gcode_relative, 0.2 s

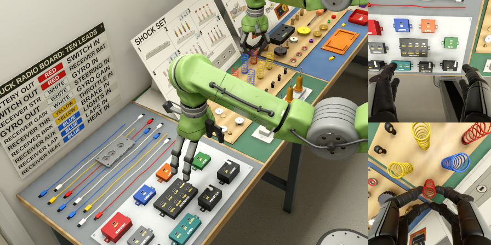R 667 -290 48, 0 1 -100, 77 64 1, 20, tips 19 -18 146, 18 17 146, -18 7 143, -18 -7 143. L 472 310 152, 0 0 -100, 0 -100 0, 126, tips 18 74 147, 18 -74 147, -18 -74 147, -18 74 147. Base. Camera 34 832 910, 49 -54 -69, -79 -61 -8

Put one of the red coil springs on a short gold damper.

T1 G91 G1 X-0.3 Y-0.6 Z12.5 A-0.5 B0.0 C0.0 S4.6
